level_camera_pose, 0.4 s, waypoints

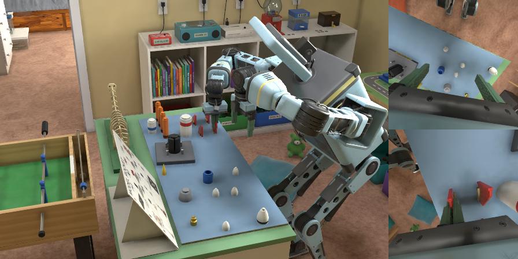R 97 1048 1937, 0 100 0, -97 0 -26, 3. L 183 835 1534, 0 100 0, 42 0 -91, 110. Base. Camera 1096, 0 48 88, 100 0 0
R524762734500600500403500474003 L546709634500600500542500409110 B500500500

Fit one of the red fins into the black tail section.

R512742725500600500403500477000
